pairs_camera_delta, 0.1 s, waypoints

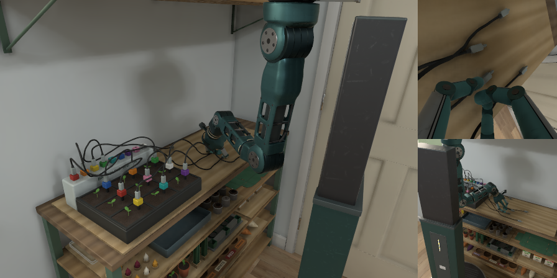R 56 56 1299, 29 49 82, 95 -23 -20, 17, tips 0 -16 152, -11 -6 132, -19 11 152. Base. Camera 1476, 3 -91 -41

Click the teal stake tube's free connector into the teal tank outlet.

position x=+7 y=-5 z=+14 rotation rx=-2.4 ry=+1.7 rz=-4.1 grip=-1 thumb thumb_x=+0 thumb_y=+0 thumb_z=+0 index index_x=+0 index_y=+0 index_z=+0 middle middle_x=-1 middle_y=+0 middle_z=-1 | base forward=+0 left=+0 turn_left=+0.0
